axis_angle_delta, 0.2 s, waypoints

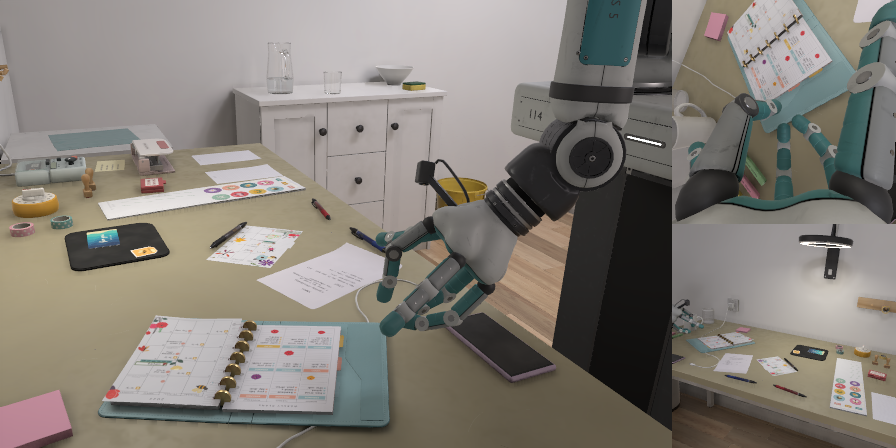R 466 95 102, 62 -31 -72, -64 32 -69, 21, tips 0 -18 147, 111 -36 131, 11 15 147, -11 15 147, -112 -37 130. Camera 774 603 418, -38 -85 -35, -91 41 1

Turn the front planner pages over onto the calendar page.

position: 0.1 0.0 0.0; gripper: 2.3; thumb: 0.0 -0.2 0.0; index: 0.3 -0.1 -0.3; middle: 0.1 0.2 0.0; ring: 0.0 0.0 0.0; little: 0.0 0.0 0.0
